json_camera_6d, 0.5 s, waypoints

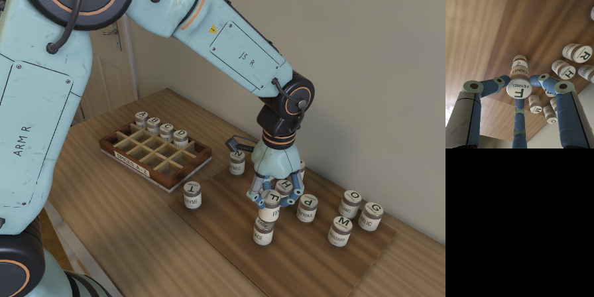R 102 102 712, 0 79 62, 77 -39 50, 38, tips 0 -27 146, 23 13 146, -23 13 146. Base. Camera 678, 1 -78 -62
{"arm": {"position": [0.102, 0.102, 0.712], "rotation": [-0.635, -0.478, 0.607, 0.772, -0.391, 0.501], "gripper": 0.038, "thumb": [0.000, -0.027, 0.146], "index": [0.023, 0.013, 0.146], "middle": [-0.023, 0.013, 0.146]}, "base": [0.000, 0.000, 0.000]}

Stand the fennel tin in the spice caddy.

{"arm": {"position": [0.023, 0.021, 0.810], "rotation": [-0.958, -0.182, 0.221, 0.286, -0.598, 0.749], "gripper": 0.023, "thumb": [0.000, -0.010, 0.139], "index": [0.002, 0.001, 0.136], "middle": [-0.002, 0.001, 0.135]}, "base": [0.000, 0.000, 0.000]}
